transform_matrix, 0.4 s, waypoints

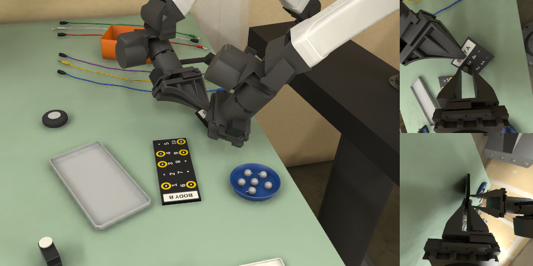R 452 -72 36, -14 84 -52, -26 47 84, 5. L 453 -34 39, 25 -48 -84, -87 27 -41, 24. Camera 777 644 563, -32 -73 -60, -93 38 3
right matrix: -0.956 -0.256 -0.144 0.452 -0.254 0.472 0.844 -0.072 -0.148 0.843 -0.516 0.036; gripper: 0.005
left matrix: -0.421 -0.872 0.250 0.453 -0.837 0.267 -0.478 -0.034 0.349 -0.411 -0.842 0.039; gripper: 0.024

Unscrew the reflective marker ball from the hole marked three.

right matrix: -0.954 -0.263 -0.144 0.451 -0.259 0.482 0.837 -0.072 -0.150 0.836 -0.528 0.036; gripper: 0.000
left matrix: -0.909 -0.327 0.258 0.458 -0.414 0.777 -0.474 -0.027 -0.045 -0.538 -0.842 0.035
